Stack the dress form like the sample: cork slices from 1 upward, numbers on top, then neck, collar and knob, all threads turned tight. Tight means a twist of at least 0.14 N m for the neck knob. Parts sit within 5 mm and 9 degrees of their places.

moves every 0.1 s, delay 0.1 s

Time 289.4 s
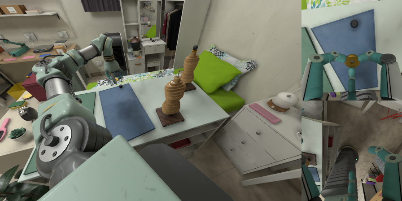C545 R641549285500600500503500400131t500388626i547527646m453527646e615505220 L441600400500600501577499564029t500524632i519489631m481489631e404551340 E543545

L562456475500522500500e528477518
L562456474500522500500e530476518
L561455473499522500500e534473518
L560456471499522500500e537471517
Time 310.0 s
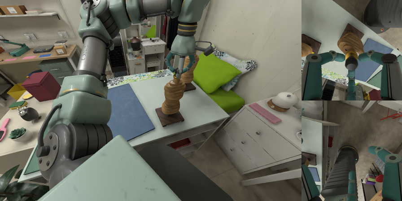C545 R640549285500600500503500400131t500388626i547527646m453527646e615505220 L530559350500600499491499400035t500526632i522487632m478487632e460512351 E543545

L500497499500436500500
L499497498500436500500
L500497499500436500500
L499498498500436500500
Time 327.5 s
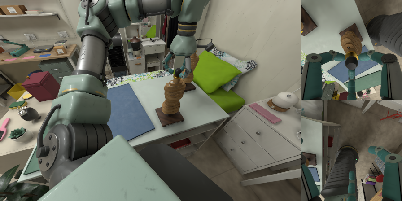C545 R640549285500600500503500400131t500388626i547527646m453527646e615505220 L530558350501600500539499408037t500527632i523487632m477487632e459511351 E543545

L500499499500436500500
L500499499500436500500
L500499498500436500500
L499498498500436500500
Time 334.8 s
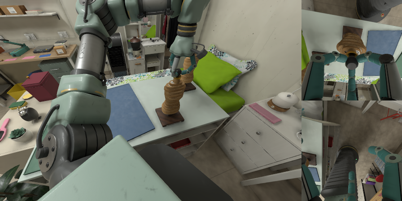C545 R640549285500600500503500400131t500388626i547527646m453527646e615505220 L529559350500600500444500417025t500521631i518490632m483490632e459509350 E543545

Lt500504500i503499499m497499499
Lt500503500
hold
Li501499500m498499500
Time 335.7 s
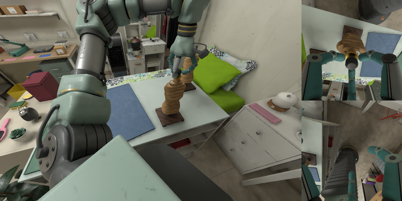C545 R640549285500600500503500400131t500388626i547527646m453527646e615505220 L530559350500600499456500410036t500526632i522487633m477487632e459509350 E543545

L499499499500437500500i501500500
L499499499500436500500
L499498499500436500500
L499498498500436500500
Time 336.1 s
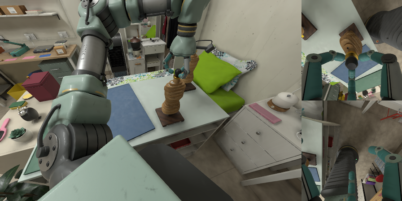C545 R640549285500600500503500400131t500388626i547527646m453527646e615505220 L529559350500600499531499405036t500526632i523487633m477487633e460511351 E543545

L500499498500436500500
L500499498500436500500
L500499499500436500500
L499499499500436500500
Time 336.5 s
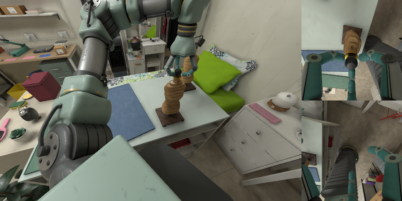C545 R640549285500600500503500400131t500388626i547527646m453527646e615505220 L530559350500600500589499455036t500526632i523487633m477487633e460512352 E543545

L499499499500436500500
L499499499500436500500
L500498499500436500500
L500499499500436500500
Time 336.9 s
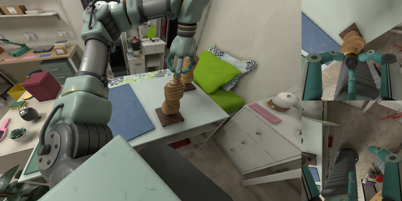C545 R640549285500600500503500400131t500388626i547527646m453527646e615505220 L530559350501600500595500531036t500526632i523487633m477487633e460514353 E543545

L500499499500436500500
L499499499500436501500
L499499499500437500500
L499499499500437500500
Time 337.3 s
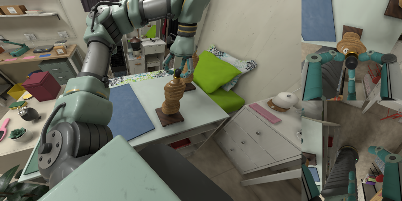C545 R640549285500600500503500400131t500388626i547527646m453527646e615505220 L530559350500600500545500589036t500526632i523487633m477487633e461516354 E543545

L499498499500436500500
L499499499500436500500
L500499499500436500500
L500499499500436500500
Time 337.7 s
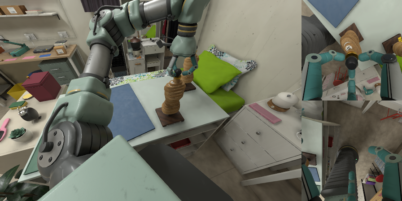C545 R640549285500600500503500400131t500388626i547527646m453527646e615505220 L530559350500600500469500595036t500526632i523487633m477487633e462519355 E543545

L499499499500436500500
L499498499500436500500e508512504
L499499498500436500500
L499499498500436500500
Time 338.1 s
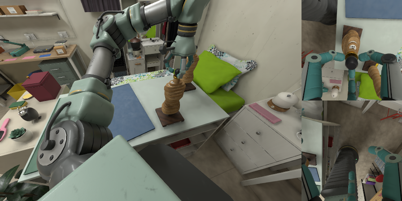C545 R640549285500600500503500400131t500388626i547527646m453527646e615505220 L529559350500600500411500545036t500526632i523487633m477487633e463522356 E543545

L499499499500440500500
L499499499500458500500
hold
hold
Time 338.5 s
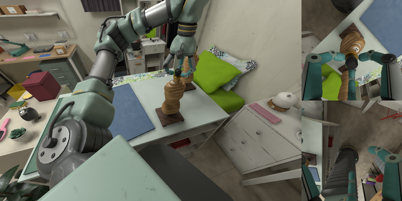C545 R640549285500600500503500400131t500388626i547527646m453527646e615505220 L529559350500600500402500482036t500526632i523487633m477487633e465526357 E543545

hold
L500498499500500500500
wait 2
Lt500496500i496502500m504502500
Lt500495500
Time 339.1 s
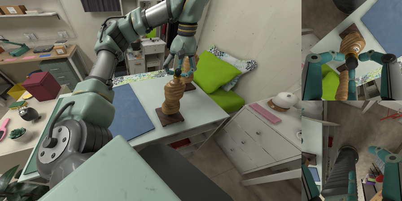C545 R640549285500600500503500400131t500388626i547527646m453527646e615505220 L530559350500600500402500480036t500526632i523487633m477487633e465526357 E543545

Li496502500m504502500
Lt500497501i496502500m504502500
Lt500502500i496503500m504502500
Lt500499498i495503497m504503497
Lt500490493i486508489m514508489
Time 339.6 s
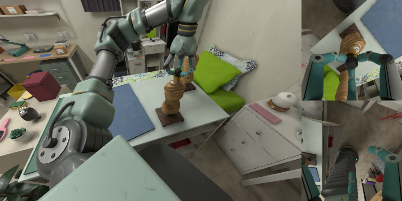C545 R640549285500600500503500400131t500388626i547527646m453527646e615505220 L530559350500600500402500480027t500523633i519489633m482489633e465526357 E543545

Lt500483489i477513480m523513480
L498499498500504500500t500482488i475514478m525514478
L499498498500522500500t500483489m524513480
L499498498500543500500i476514480
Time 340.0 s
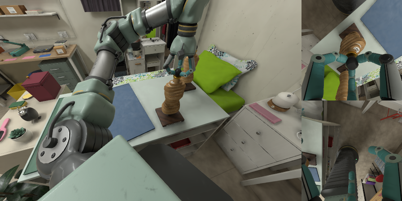C545 R640549285500600500503500400131t500388626i547527646m453527646e615505220 L529559350499600500402499482022t500520630i517490631m484491631e465526357 E543545

L499498498500558500500i477514480
L499499498500563500500
L499499499500564500500
L499499499500565500500
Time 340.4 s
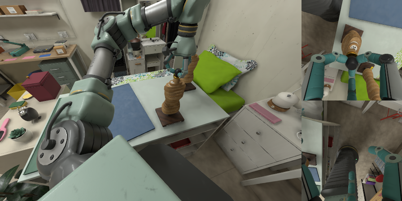C545 R640549285500600500503500400131t500388626i547527646m453527646e615505220 L530559350499600500413499548022t500520630i516490631m483491631e464523356 E543545

L499499499500565500500
L499499499500565500500
L499499499500564500500
L499500499500564499500
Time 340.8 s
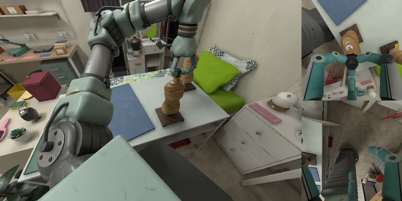C545 R640549285500600500503500400131t500388626i547527646m453527646e615505220 L530559350499600500474499596022t500520630i516490631m484491631e462519355 E543545

L499499499500565499500
L499499499500565500500
L499499499500565500500
L500499499500564500500
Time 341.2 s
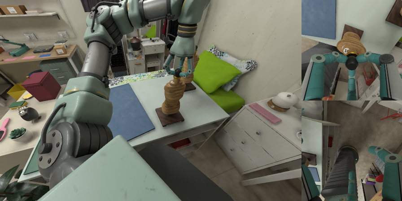C545 R640549285500600500503500400131t500388626i547527646m453527646e615505220 L530559350500600501550500586022t500520630i516490631m484491631e461517354 E543545

L499499499500564500500
L499499499500565500500
L499499499500565500500
L500500499500565500500
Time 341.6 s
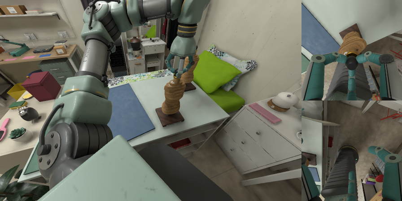C545 R640549285500600500503500400131t500388626i547527646m453527646e615505220 L530559350500600500597500525022t500520630i516490631m484491631e460514353 E543545

L500499498500564500500
L500499498500564500500i477514481m524512481
L499499498500565500500
L499499498500562500500
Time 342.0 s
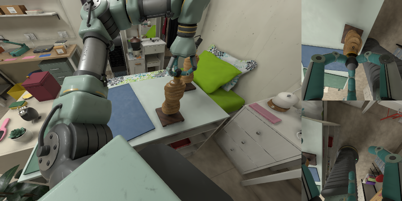C545 R640549285500600500503500400131t500388626i547527646m453527646e615505220 L530559350500600500586500449022t500520630i517490631m484491631e460512351 E543545

L499499498500549500500
L500499498500533500500
L500499498500521500500
L500499498500517500500
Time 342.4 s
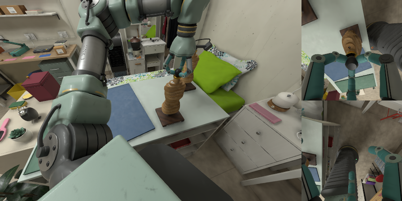C545 R640549285500600500503500400131t500388626i547527646m453527646e615505220 L529559350500600500545499411022t500520630i517490631m484490631e459511351 E543545

L500499498500516500500
L500499498500517500500
L499499498500517500500
L499499498500517500500
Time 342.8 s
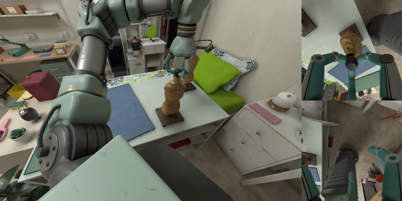C545 R640549285500600500503500400131t500388626i547527646m453527646e615505220 L530559350500600499526499403022t500520630i516490631m484491631e459511351 E543545

L499499498500516500500
L499499498500516500500
L499499498500513500500
L499499498501509500500i479516481m524510481
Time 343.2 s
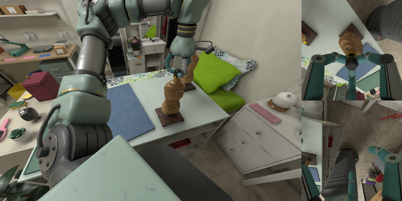C545 R640549285500600500503500400131t500388626i547527646m453527646e615505220 L529559350500600499506499400022t500520630i516489631m483491631e459510350 E543545

L499499498501507500500
L499499498500506500500
L499499498500506500500
L499499498500506500500
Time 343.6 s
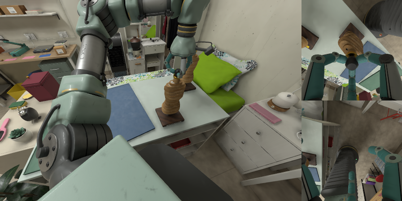C545 R640549285500600500503500400131t500388626i547527646m453527646e615505220 L529559350500600499498499400022t500520630i516489631m483491631e459510350 E543545

L499499498500506500500
L499499499500500500500
hold
hold
